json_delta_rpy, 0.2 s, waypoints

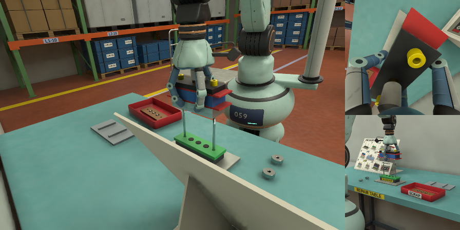R 476 -20 165, 0 -1 -100, 97 -24 0, 54, tips 0 -44 147, 26 17 146, -26 17 146. Base. Camera 898 211 357, -74 -52 -42, -55 83 -7

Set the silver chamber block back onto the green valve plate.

{"arm": {"position": {"x": -0.4, "y": 2.3, "z": -9.3}, "rotation": {"roll": 0.0, "pitch": 0.6, "yaw": 0.5}, "grip": 0.27, "thumb": {"thumb_x": 0.0, "thumb_y": 18.2, "thumb_z": -4.2}, "index": {"index_x": -1.2, "index_y": -11.8, "index_z": -2.3}, "middle": {"middle_x": 1.3, "middle_y": -11.8, "middle_z": -2.4}}, "base": {"forward": 0.3, "left": -0.2, "turn_left": 0.0}}
